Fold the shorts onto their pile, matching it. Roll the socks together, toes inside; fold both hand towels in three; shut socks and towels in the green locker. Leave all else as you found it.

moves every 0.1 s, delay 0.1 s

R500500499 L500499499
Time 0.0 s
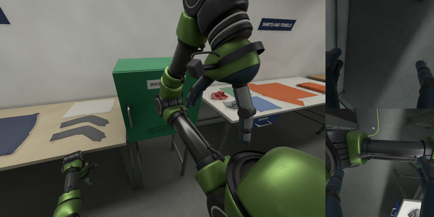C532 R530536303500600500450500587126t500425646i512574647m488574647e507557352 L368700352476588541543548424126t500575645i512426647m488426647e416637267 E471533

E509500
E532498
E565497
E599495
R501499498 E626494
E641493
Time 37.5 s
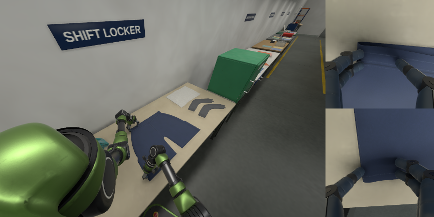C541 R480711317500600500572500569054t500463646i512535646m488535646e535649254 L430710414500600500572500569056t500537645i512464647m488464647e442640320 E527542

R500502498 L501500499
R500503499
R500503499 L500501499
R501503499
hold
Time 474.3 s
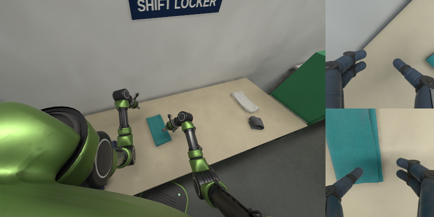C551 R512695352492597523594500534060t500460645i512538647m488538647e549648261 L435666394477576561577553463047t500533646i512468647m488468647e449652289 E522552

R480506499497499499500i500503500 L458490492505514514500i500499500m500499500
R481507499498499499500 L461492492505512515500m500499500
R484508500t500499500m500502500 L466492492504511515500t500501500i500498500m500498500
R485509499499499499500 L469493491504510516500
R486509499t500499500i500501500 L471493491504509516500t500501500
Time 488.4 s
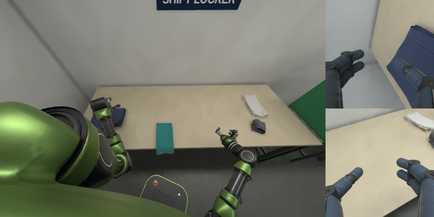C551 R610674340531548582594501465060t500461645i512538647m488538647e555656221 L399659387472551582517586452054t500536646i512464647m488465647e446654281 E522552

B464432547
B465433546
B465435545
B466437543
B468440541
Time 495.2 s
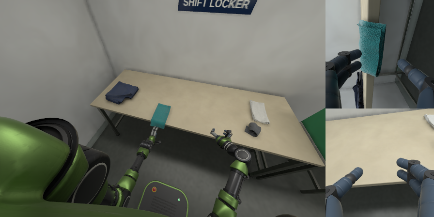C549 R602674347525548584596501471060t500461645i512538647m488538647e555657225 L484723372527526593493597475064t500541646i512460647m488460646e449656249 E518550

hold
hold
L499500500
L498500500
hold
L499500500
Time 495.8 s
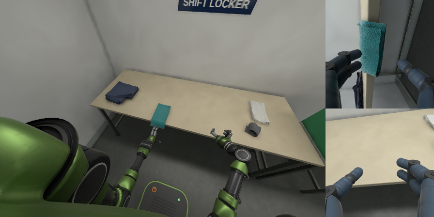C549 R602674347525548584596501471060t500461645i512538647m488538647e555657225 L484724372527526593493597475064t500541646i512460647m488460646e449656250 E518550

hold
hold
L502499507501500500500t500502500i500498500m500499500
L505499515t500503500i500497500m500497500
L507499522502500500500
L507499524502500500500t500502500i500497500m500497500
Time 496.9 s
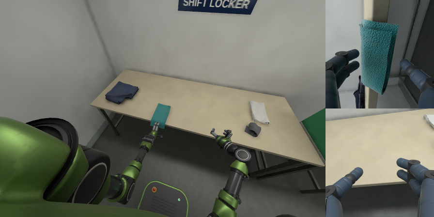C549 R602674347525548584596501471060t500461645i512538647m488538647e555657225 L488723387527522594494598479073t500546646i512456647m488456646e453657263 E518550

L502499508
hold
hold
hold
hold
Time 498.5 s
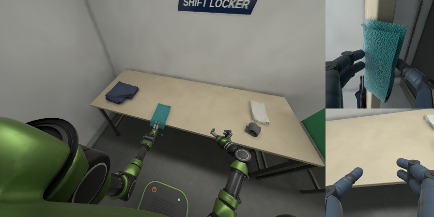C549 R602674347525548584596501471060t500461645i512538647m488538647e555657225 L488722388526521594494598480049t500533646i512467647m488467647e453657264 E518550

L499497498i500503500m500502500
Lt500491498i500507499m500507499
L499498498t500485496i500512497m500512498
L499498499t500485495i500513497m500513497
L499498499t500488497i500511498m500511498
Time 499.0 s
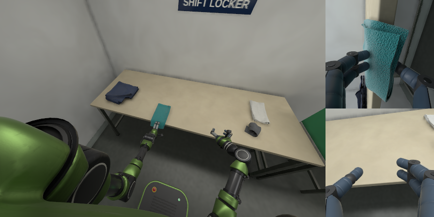C549 R602674347525548584596501471060t500461645i512538647m488538647e555657225 L488721388526521594494598480022t500518642i512478645m488479645e453657263 E518550

L499498499t500492498i500509498m500509498
Lt500494500i500508499m500507499
L500499499t500495500i500507499m500507499
Lt500497500i500505499m500505499
Lt500495499i500507499m500507499
hold
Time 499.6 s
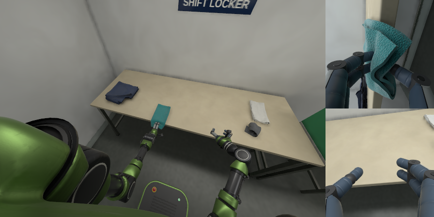C549 R602674347525548584596501471060t500461645i512538647m488538647e555657225 L488721388526521594494598480008t500510642i512485645m488486645e453657263 E518550

Lt500494498i500508498m500508498
Lt500493497i500509497m500508497
Lm500509497
Li500509497
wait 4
R500493504500497494500 L500490500498500500500
R500487509499494488500 L500479501
R500482514499491483500 L500470501497500500500
R500481514499490481500 L500467502497500500500t500493498
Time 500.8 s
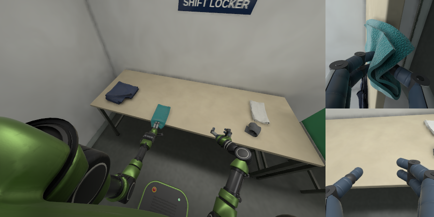C549 R602671349525546585597491476060t500461645i512538647m488538647e557657227 L488716388526522594494597478006t500510642i512487645m488487645e452657261 E518550

R499480514499490481500 L500466502497500501500
R498480513499490481500 L501465503497500501500
R496479513499491481500 L501463505497500501500t500492497i500509497
R495480513499491480500 L502461508497500500500m500508497
R493479512499491480500 L502459511497500500500
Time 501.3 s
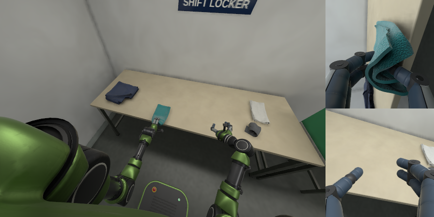C549 R601663355525540588593464490060t500461645i512538647m488538647e561656233 L489701390526527593493596473006t500510642i512487645m488487645e452657260 E518550

R492479512498491480500 L502458512
R491478511498491480500 L502457512498500501500
R491479511498492480500 L502457512498500501500
R490479510498492480500 L502456513497500501500
R490478511498492480500 L502457513497500501500
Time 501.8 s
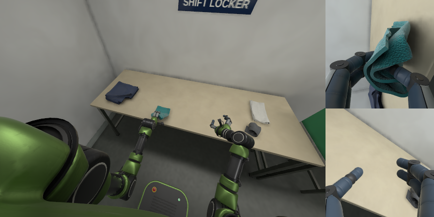C549 R598654360525534591579438502060t500461645i512538647m488538647e562656238 L489684395526531591492595470006t500510642i512487645m488487645e453656266 E518550

R490479511498491480500 L502458512497500501500
R489479511498491481500 L501461511
R488480511498491481500 L498464509498500500500
R486480511499492481500 L496467508499499500500
R485481511499492480500 L493470506500498500500
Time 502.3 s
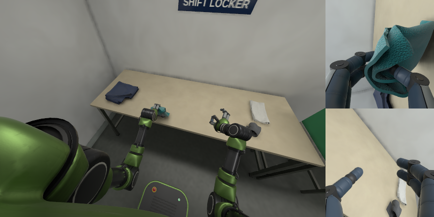C549 R593646365522530593558419512060t500461645i512538647m488538647e564655244 L489669399525535590491594466006t500510642i512487645m488487645e456655274 E518550

R483482511499492480500 L492472505500497500500
R483482511499492480500 L491474505500497500500
R483482512499492481500 L491474505500497500500
R483482512499492481500 L491474505
R483482512499492481500 L492474504500498500500
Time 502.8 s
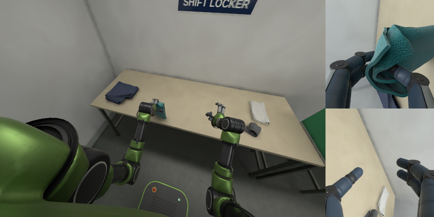C549 R586639370519525595531407519060t500461645i512538647m488538647e563654250 L486658402522535591493594466006t500510642i512487645m488487645e457655279 E518550

R483481512499492480500 L492474504500498500500
R483482511499492480500 L491474504500497500500
R481482511499492480500 L488476503501497500500
R479483510499492481500 L484479502501497500500
R476484509500493481500 L477483500500495500500
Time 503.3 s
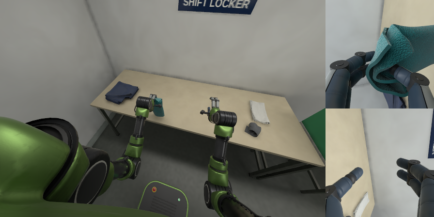C549 R579631375514522597501402522060t500461645i512538647m488538647e561652256 L481648404518535592494594466006t500510642i512487645m488487645e457653284 E518550

R472485507501493481500 L471488498500493500500
R468486506501494481500 L463493497500491500500
R466486505501494482500 L459497495500490500500
R464486505501494482500 L456499495500489500500
R464486505501494482500 L455499494500489500500
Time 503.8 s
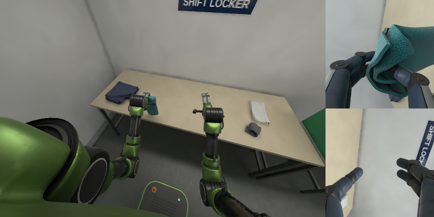C549 R566626379511517598473406520060t500461645i512538647m488538647e557651258 L467645403508535593498594465006t500510642i512487645m488487645e455654283 E518550

R464487505502494482500 L455499494500490500500
R465487505502494482500 L455499494500490500500
R465487504501493482500 L455499494500490500500
R465486504501493481500 L456499495500489501500
R465486504501494481500 L456499495500490501500
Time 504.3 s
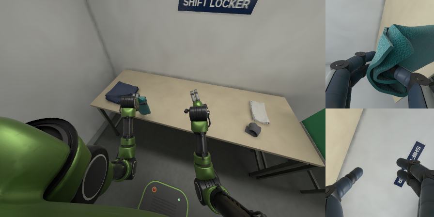C549 R551620381505513599447416514060t500461645i512538647m488538647e551650261 L447645401494535593503594465006t500510642i512487645m488487645e452654281 E518550

R465487505502494481500 L456499494500490500500
R464487505502494482500 L455499493501490500500
R463487504502494482500i500501500 L455499491501489500500
R462487504502494481500 L456499487500489500500
R461488503502494480500t500499500 L456498483500489500500
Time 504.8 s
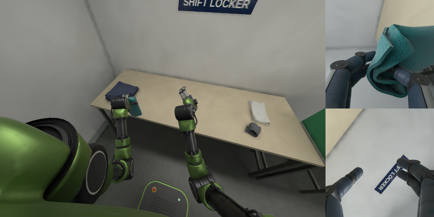C549 R535615383500510599426433507060t500461645i512538647m488538647e545648263 L428645398481535592508594466005t500510642i512487645m488487645e449654280 E518550

R460489503502495480500 L456498480500490500500
R459489503503495480500t500499500i500501500m500501500 L456498478500490500500
R458489503503495479500 L456499477500490500500
R458490502503495479500t500499500i500501500 L456499476500490501500
R458489502503495479500i500501500m500501500 L456499476500489501500
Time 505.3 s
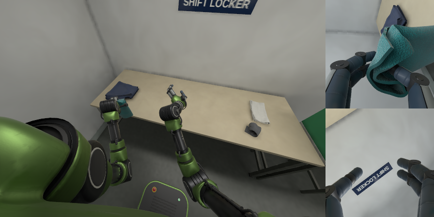C549 R518611385495508600409458499061t500460645i512539647m488539647e538646265 L410645389468535588513594467005t500510642i512488645m488487645e447655276 E518550

R459490502503494479500t500499500i500501500m500501500 L456498476500489501500
R459489503503494479500i500501500 L457499476500489500500
R459489503503494479500t500499500i500501500m500501500 L457499476500490500500
R458489503503495480500i500501500 L457499476500490500500
R460490502503495481500 L458499477500490500500
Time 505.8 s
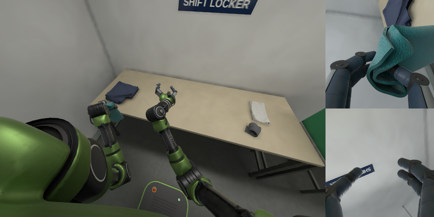C549 R500606387489506599401488490063t500459645i512540647m488540647e531643267 L391645380455535582517594470005t500510642i512488645m488487645e446655274 E518550

R472493501502497486500 L470499483
hold
R497498499
hold
L501498498500499500500
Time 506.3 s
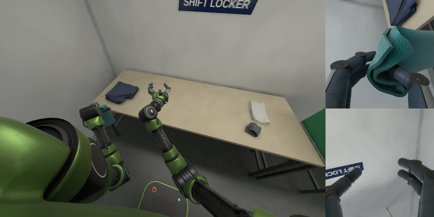C549 R493605388488506599401500488064t500459645i512540647m488540647e528642268 L383645376451535580519594470005t500510642i512488645m488487645e445655274 E518550

hold
Lm500508497
hold
L501499499
hold
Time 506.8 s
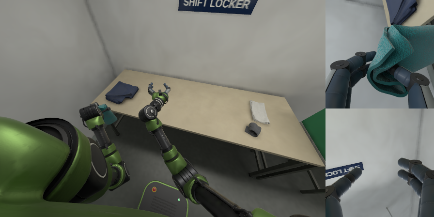C549 R493605388487506599401500487064t500459645i512540647m488540647e528642268 L383645376450535579519594471005t500510642i512488645m488488645e445655274 E518550

R502498498 L503498499
R502498497
L502498498
hold
hold
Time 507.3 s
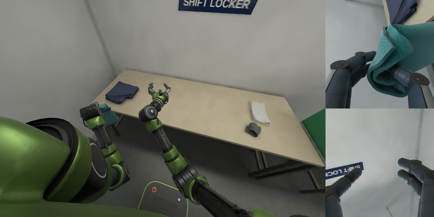C549 R493605387487506599401500487064t500459645i512540647m488540647e528642268 L384645376450535579519594471005t500510642i512488645m488488645e445655274 E518550

hold
R501499499
hold
hold
hold
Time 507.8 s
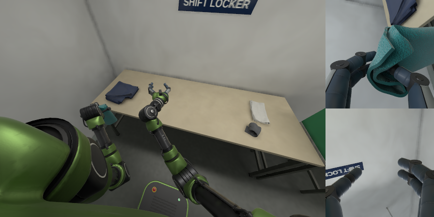C549 R493605387487506599401500487064t500459645i512540647m488540647e528642268 L384645376450535579519594470005t500510642i512488645m488488645e445655274 E518550

hold
hold
hold
B500499500
B500497499
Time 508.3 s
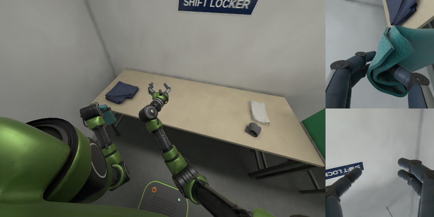C549 R493605387487506599401500487064t500459645i512540647m488540647e528642268 L384645376450535579519594470005t500510642i512488645m488488645e445655274 E518550

B500492498
B500487497
B501482497
B501478496
B501474494
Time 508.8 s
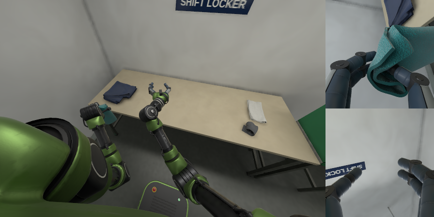C549 R494605387488506599401500488064t500459645i512540647m488540647e529642268 L384645375450535579519594471005t500510642i512488645m488488645e446655274 E518550

B501469493
B501465492
B501461492
B500457491
B501453490
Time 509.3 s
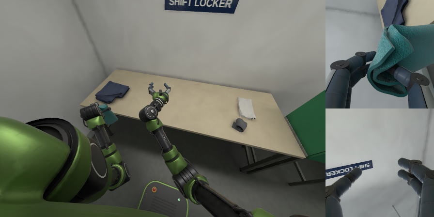C549 R494605387488506599401500487064t500459645i512540647m488540647e529642268 L384645375450535579519594470005t500510642i512488645m488488645e446655273 E518550

B501449489
B501446488
B501442488
B501439487
B501436486
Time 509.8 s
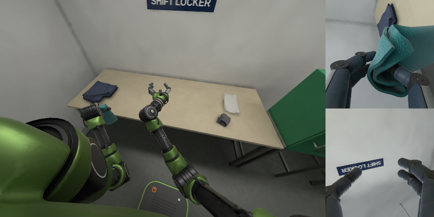C549 R494605387488506599401500487064t500459645i512540647m488540647e529642268 L384645375450535579519594470005t500510642i512488645m488488645e445655273 E518550

B501434485
B501431485
B501429485
B501427485
B502425484
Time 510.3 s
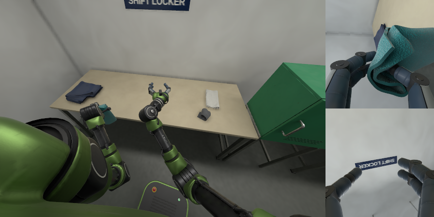C549 R494605387487506599401500487064t500459645i512540647m488540647e528642268 L384645375450535579519594471005t500510642i512488645m488488645e445655274 E518550

B502423483
B501422483
B501421483
B501421483
B501420483
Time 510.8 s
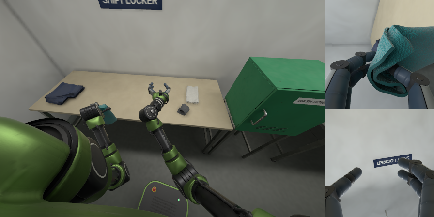C549 R493605387487506599401500487064t500459645i512540647m488540647e528642268 L384645375450535579519594471005t500510642i512488645m488488645e445655274 E518550

B501420483
B501420483
B501421483
B501421483
B502422483
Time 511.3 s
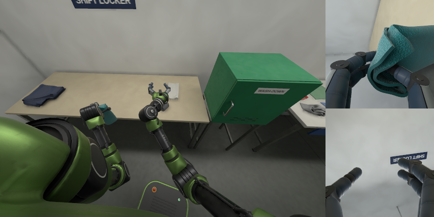C549 R493605387487506599401500487064t500459645i512540647m488540647e528642268 L384645375450535579519594471005t500510642i512487645m488488645e445655274 E518550

B501423483
B501425484
B501426484
B502429485
B501431485
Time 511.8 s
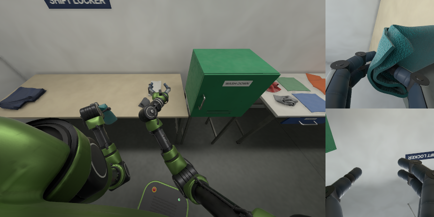C549 R493605387487506599401500487064t500459645i512540647m488540647e528642268 L383645376450535579519594471005t500510642i512487645m488488645e445655274 E518550

B501433486
B501435486
B501439487
B501442487
B501445488
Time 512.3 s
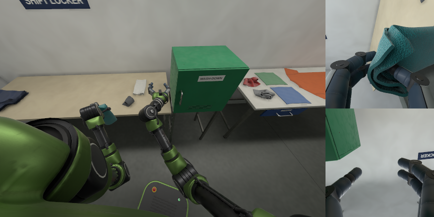C549 R493605387487506599401500487064t500459645i512540647m488540647e527642268 L383645376450535579519594471005t500510642i512487645m488488645e444655274 E518550

B501449489
B501453490
B501456491
B501460492
B501464492
